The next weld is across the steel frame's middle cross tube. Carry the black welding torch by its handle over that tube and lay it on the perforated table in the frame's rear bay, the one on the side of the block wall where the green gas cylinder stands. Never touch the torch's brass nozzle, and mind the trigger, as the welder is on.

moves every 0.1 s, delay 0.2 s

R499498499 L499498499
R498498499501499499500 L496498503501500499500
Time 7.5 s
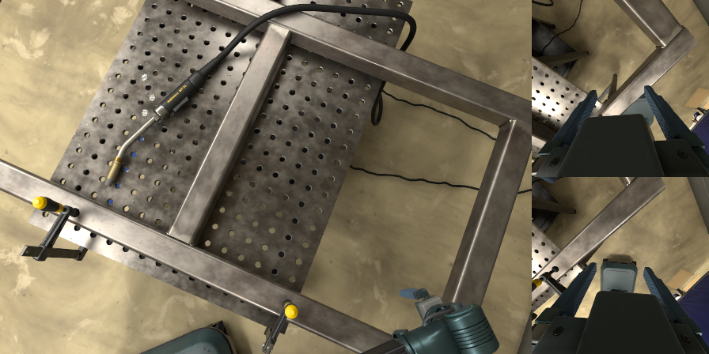C578 R560733185500600500538500408080e541670168 L575733229500600500538500407080e552670218

R498498498502499497500 L492498508501499498500
R496498497503497494500 L484498518502497496500
R494497495505496492500 L476497527504496494500
R493495494506494490500 L469496536505496493500
R492493493507493488500 L465496540505495492500
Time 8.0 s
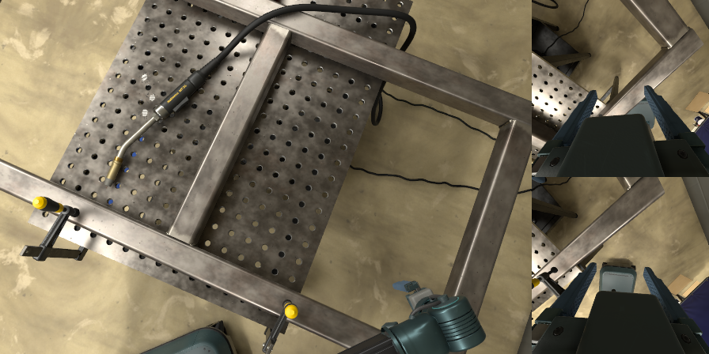C578 R559732184507600505542501409080e536670164 L569733236505600503541501409080e543670222

R492492493508493486500 L463495543506495492500
R492490493508493487500 L463495543506495492500
R492488493508493487500 L464494543506495492500
R493486493508493487500 L464493543505495493500
R492485493508493487500 L463493543505495493500
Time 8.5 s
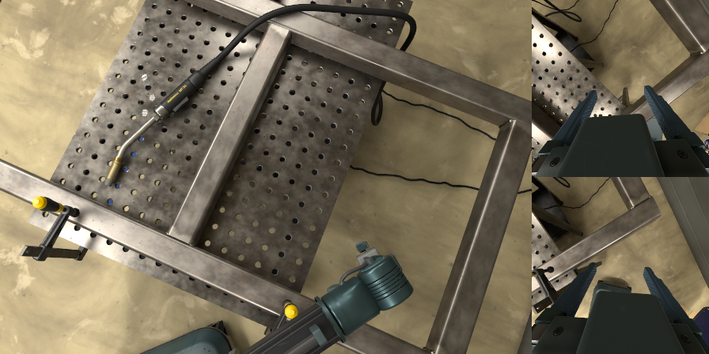C578 R555728180530593522555502416080e519670151 L549731261520597515550503413080e518670235

R492484493508494488500 L463493543505495493500
R493485494507495489500 L463493542505495493500
R494486495506495491500 L463492542505496494500
R495489496504496493500 L463492543505496494500
R496492497503497495500 L462492543505496494500
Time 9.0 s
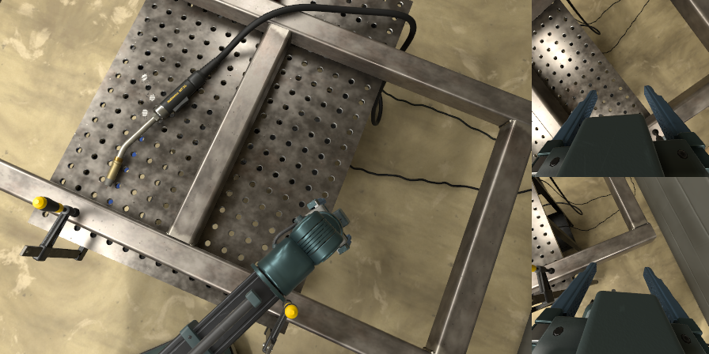C578 R552721178544582537563501423080e506670139 L530728284530592525557503418080e496670248

R498495498 L462491543505496494500
R499497499 L462491543504496494500
R499498499 L462492543504496495500
L463492542504496495500
L463491542504497495500
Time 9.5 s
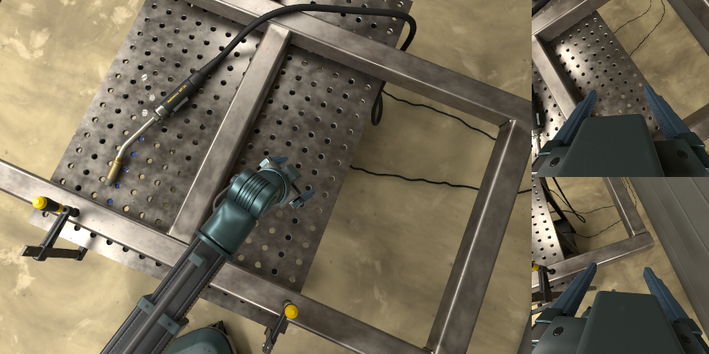C578 R551720177546580539565500424080e504670136 L512725305537587533563503422080e475670263

L462491542504497495500
L461492542504497496500
L461492542503497496500
L462493542503497496500
L463493542503498497500
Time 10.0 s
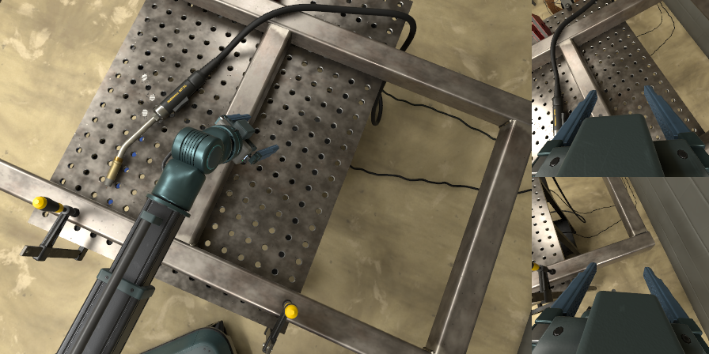C578 R551720177546580539565500424080e504670136 L490721330542581540567501426080e456670279

L462493542503498497500
R499498498500500499500 L462493541502498497500
L461493542502498497500
L462493542502498497500
R500499499 L462494541502498498500
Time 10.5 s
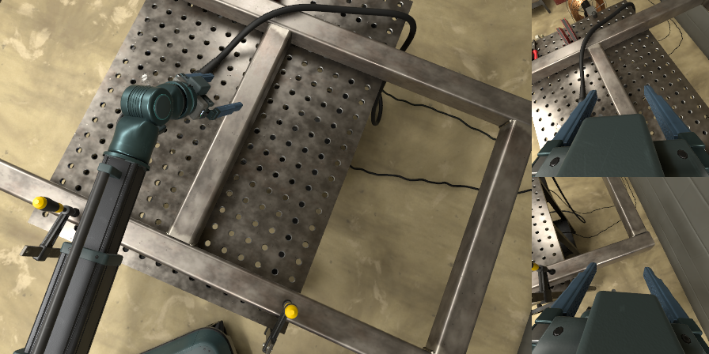C578 R551720177546580539565500424080e504670136 L472719350545578544570501428080e439670298

L462495541502498498500
L463495540
L465496538501499499500
L468496534501499499500
L472496528
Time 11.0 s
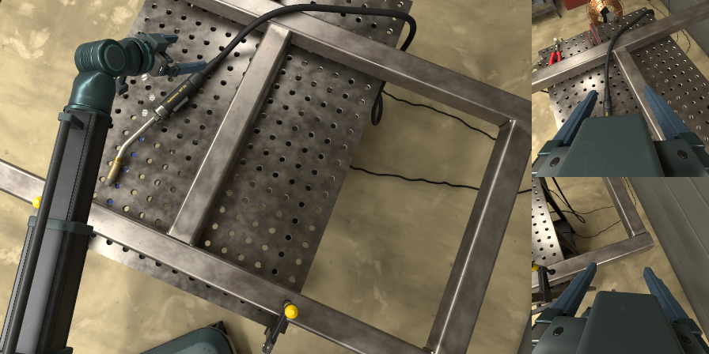C578 R551720177546580539565500424080e504670136 L451717374546575547572500430080e422670318

L479497521
L486497514
L493497507
hold
hold
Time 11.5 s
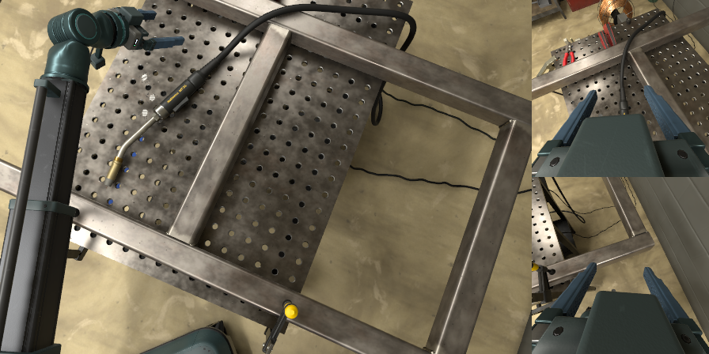C578 R551720177546580539565500424080e504670136 L443717383546575548572500430080e414670328

L499498498
hold
hold
R499499498
R499499497
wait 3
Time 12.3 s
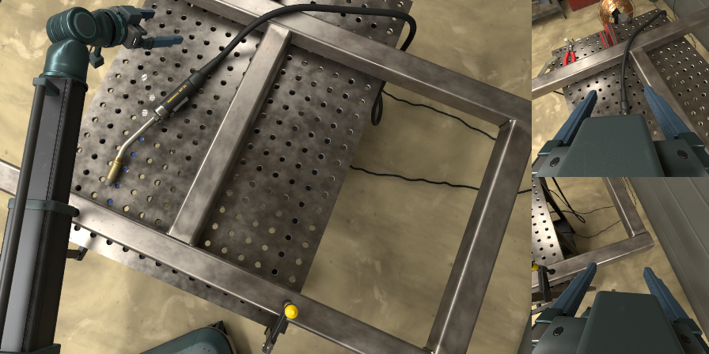C578 R551720177546580539565500424080e504670136 L443717383546575548572500430080e414670328

R499501499 L499499499
R499504499e500506500 L499503499e499506500
R500510498e500511500 L499508499e500511500
R500515498e500516500 L500514498e500516500
R500520499e501520501 L500519498e500520500
R499524499e502522502 L500523498e501522502
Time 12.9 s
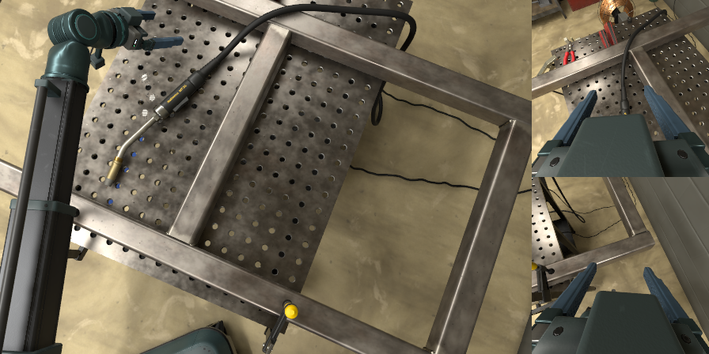C578 R551724177546580539565500424080e504674136 L443721383546575548572500430080e413674328

R499528499e503523503 L499527499e502523503
R499528498e503523502 L499526499e502523503
R500527498e502523502 L500525499e501523502
R500525498e501523501 L500523498e500523500
R500524499e500522500 L500523498e500522500
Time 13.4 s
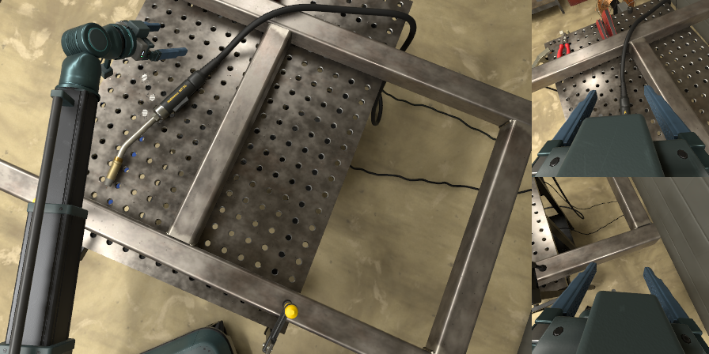C578 R551737177545581538565500424080e504686136 L443734383545576547572500430080e414686329

R499526499e501523501 L499524498e500523501
R499526499e501523501 L499525499e500523501
R499526499e501523501 L500524499e500523501
R500525498e501523500 L500524498e500523500
R500525498e500523500 L500523498e500523500
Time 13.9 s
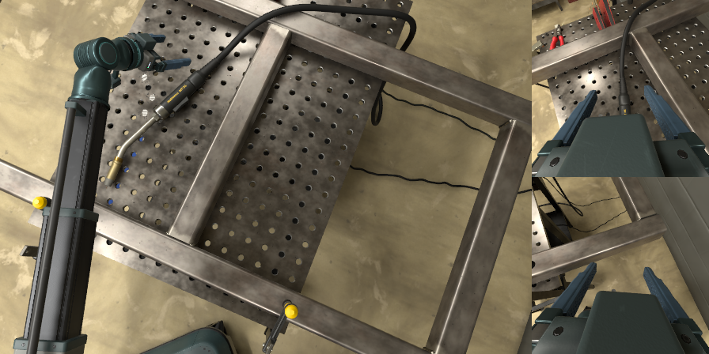C578 R551750177545581538565500424080e504699137 L443747383545576547572500430080e414699329

R500526498e501523501 L499524499e500523501
R499526499e501522501 L499524499e500522501
R499526499e501523501 L499525499e500523501
R499525499e500523500 L500523498e500523500
R500525499e501523501 L500524498e500523500
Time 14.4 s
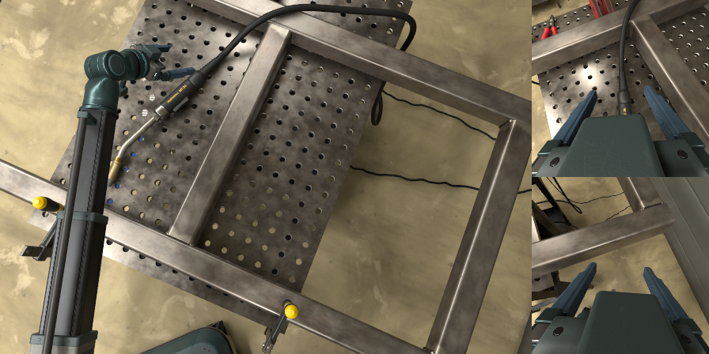C578 R551762177545581538565500424080e504711136 L443759383545576547572500430080e414711329

R500525499e501523501 L499523498e500523501
R500524499e500523500 L499523499e499523500
R499520498e498523498 L500519499e498523499
R499515498e498519498 L500513499e498519499
R500509498e499511499 L499507499e499511499
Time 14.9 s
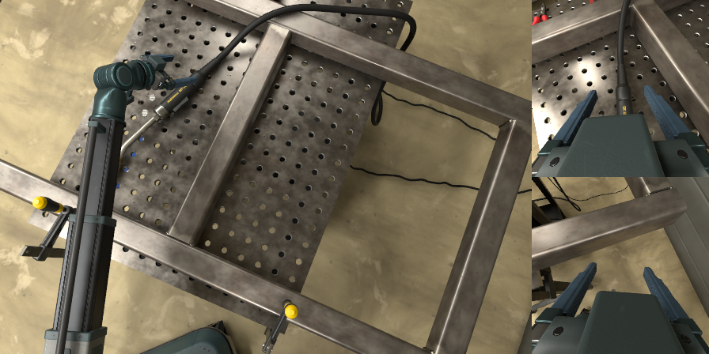C578 R551773177546580538565500424080e504724136 L443770383546575547572500430080e414724328

R500502499
hold
hold
hold
hold
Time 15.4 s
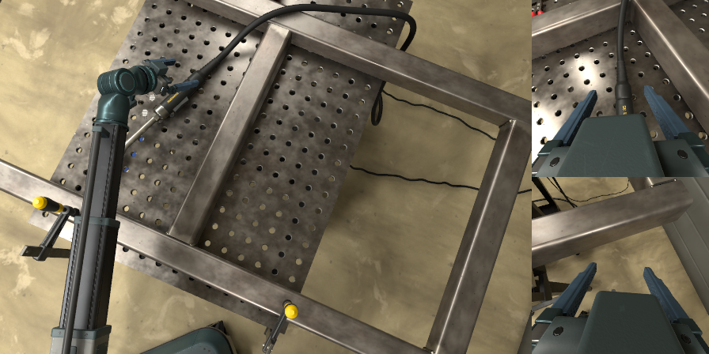C578 R551777177546580539565500424080e503726136 L443774383546575548572500430080e413726328

R500501499 L500500498
R500508499e501509500 L500506498e500509500
R500516499e500517500 L500514499e500517500
R499523499e502521501 L499522499e501521502
R499528499e503523502 L499527499e502523503
R499529499e503523502 L500527499e502523503
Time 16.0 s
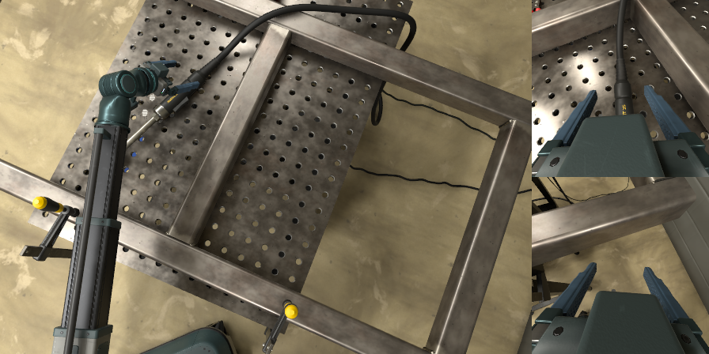C578 R551781177546580539565500424080e504732136 L443778383546575548572500430080e414732328

R500527499e502523502 L500525499e501523502
R500526498e501523500 L500524498e500523501
R500524498e500522499 L500522498e500522500
R499519499e497522498 L500517499e498522498
R499511499e497515498 L499509499e497515499
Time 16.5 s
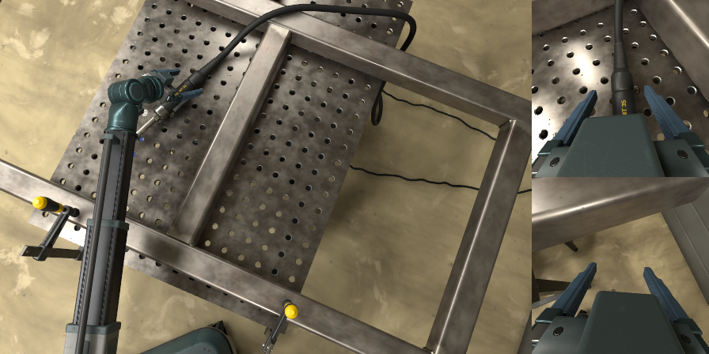C578 R551796177545581538565500424080e504745136 L443793383545576547572500430080e414745328

hold
hold
R500498499
hold
hold
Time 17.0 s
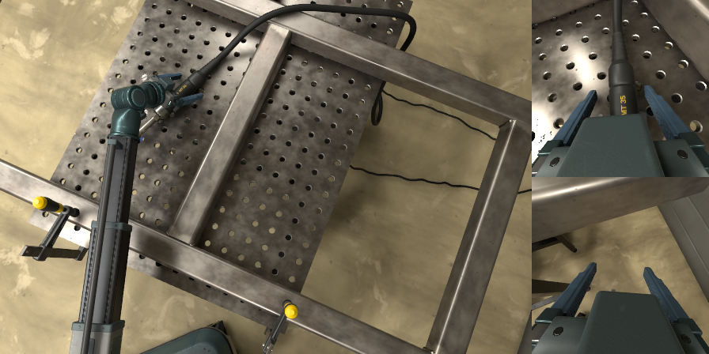C578 R551799177546580539565500424080e503749136 L443796383546575548572500430080e413749328

L501498499
L502498498500500500460
L503497498500500500460
L502497498500500500460
L501497498500500500460
L500498499500500500460
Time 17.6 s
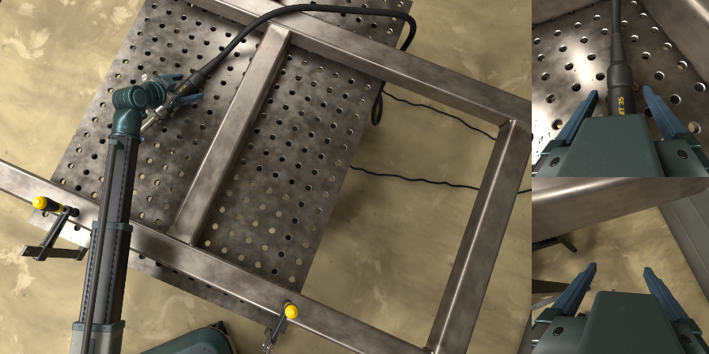C578 R551799177546580539565500424080e503749136 L444796383546575548572500430062e414749328

L500498499500500500460
L500498499500500500490
L500498499500500500490
L500498499500500500490
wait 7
R500497499 L500496499
R500492499e500493500 L500491499e500493500
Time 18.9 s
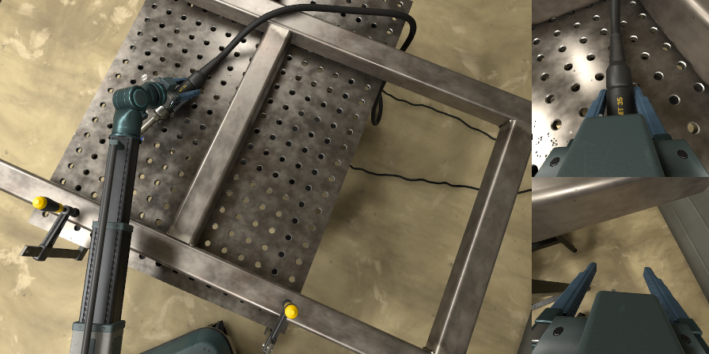C578 R551799177546580539565500424080e503749136 L444796383546575548572500430044e414749328

R500485498e500486500 L499484499e500486501
R499478497e500480499 L498477497e500480501
R499472498e498477499 L498472497e499477500
R499468498e497476498 L497465496e496476496
R499469498e497477498 L497465496e496477496
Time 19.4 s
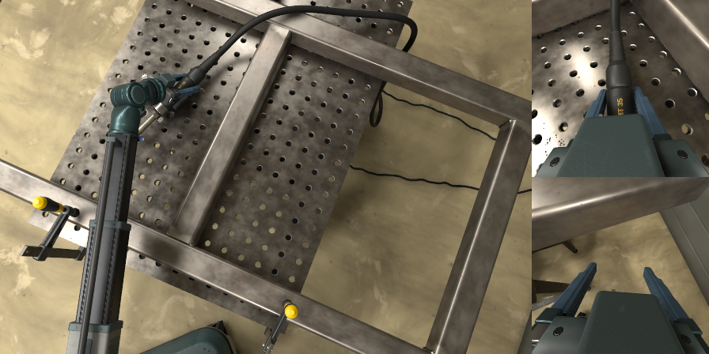C578 R551791177546580539565500424080e503741136 L445788383547574548571500430044e414741327

R499471498e499477500 L496468497e498477498
R500472498499500502500e500477501 L497469498e499477500
R500473499e500477501 L498469498e499477500
R499472498e499477501 L497468497e499477499
R499471498e498477500 L497467497e498477498
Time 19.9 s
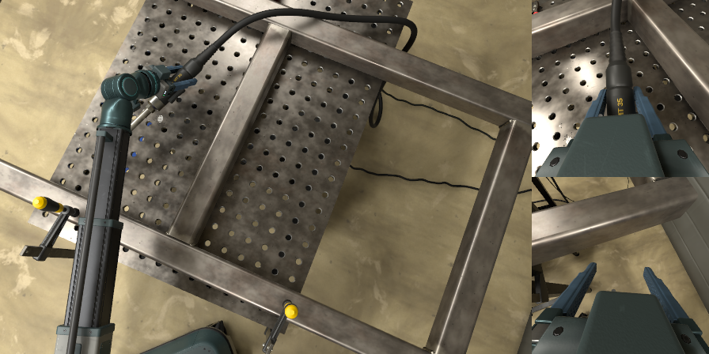C578 R551777177547579540565500424080e503729135 L445774383548573549571500429044e414729327

R499471498e499477500 L496467498e498477498
R499471498e499477500 L496467498e498477498
R499472498e499477501 L496468498e498477498
R499472498e500477501 L496468498e498477498
R499475498e501478502 L496470498e499478499
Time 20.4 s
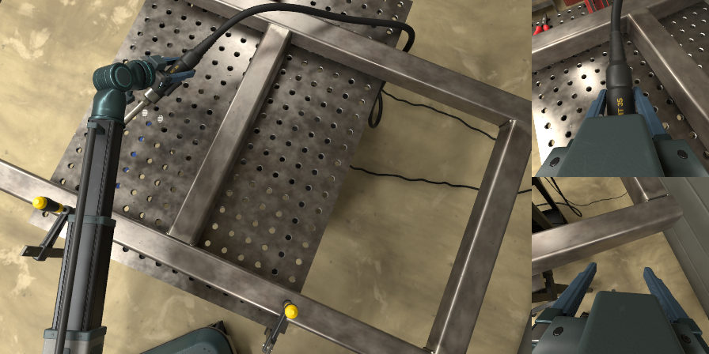C578 R551764177547579540565500424080e503716135 L445762383548573548570500429044e414716327

R499481498e503480503 L496476498e500480500
R499488498 L496483498
L497490498
hold
hold
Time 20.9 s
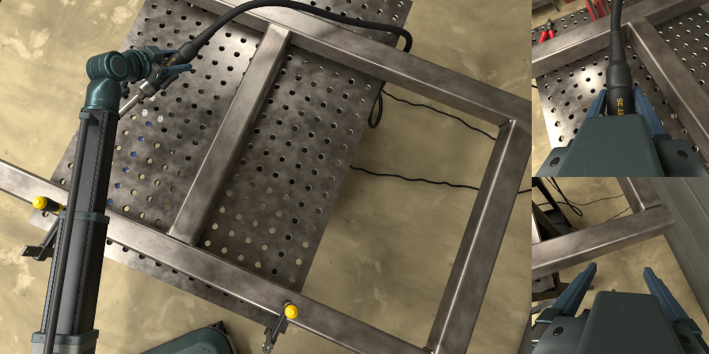C578 R551758177545580539565500424080e504708136 L445755383547575547570501429044e415708328

hold
L502493495
L510493492
L523493487500497499500
L533494483500497500500
L541495480499497500500
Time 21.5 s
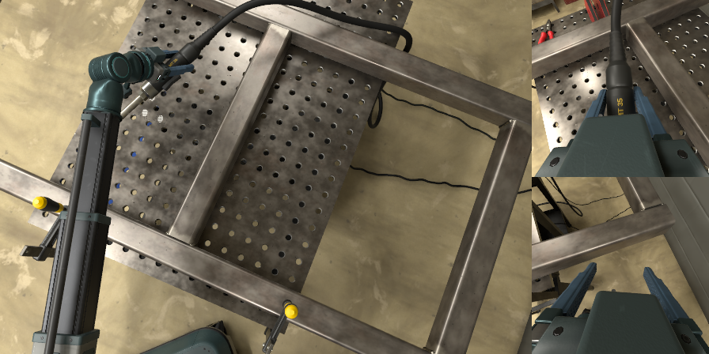C578 R551758177546580539565500424080e504708136 L448755382547575548571500429044e419708325

L545496479
L546497479499499501500
L546497479499498501500
L547496478
L545496478499498500500
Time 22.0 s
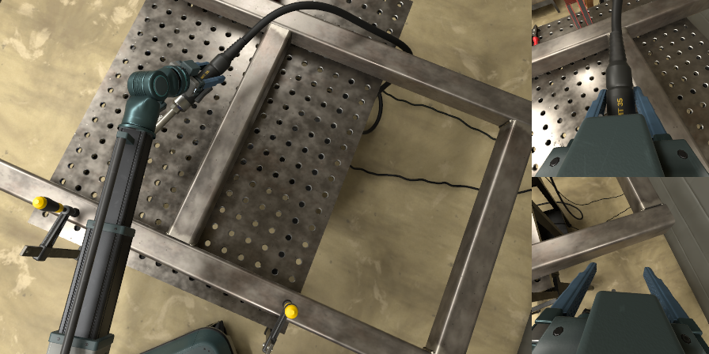C578 R551758177546580539565500424080e504708136 L471755373545575549573501432044e441708315

L545496479499498500500
L545496479
L546496479499498500500
L545496478
L546496478499498500500
